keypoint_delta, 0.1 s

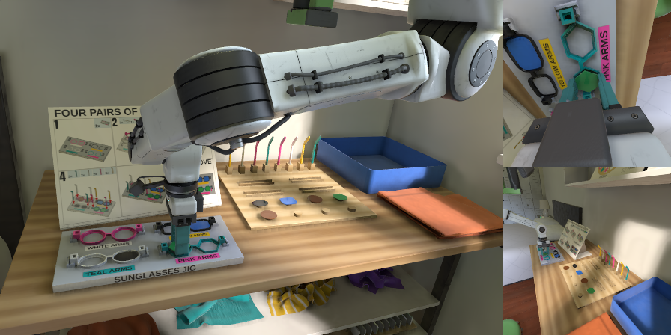R -117 465 679, 0 100 -1, 36 -1 -93, 41. Base. Camera 508, 3 37 93, 100 -9 0

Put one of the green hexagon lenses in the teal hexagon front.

R500504499502499496498500505 B500500500
